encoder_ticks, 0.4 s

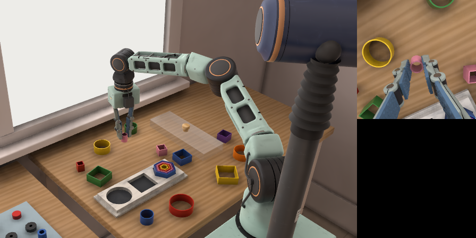R joints -149 -71 -114 60 -62 80 37, 676 -57 79, 0 -1 -100, -26 -97 1, 22. Torso joints 385. Base. Camera -376 784 970, 58 -62 -52, -70 -71 7
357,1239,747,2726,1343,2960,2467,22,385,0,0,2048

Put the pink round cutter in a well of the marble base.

413,1317,773,2984,1357,2895,2637,18,385,0,0,2048
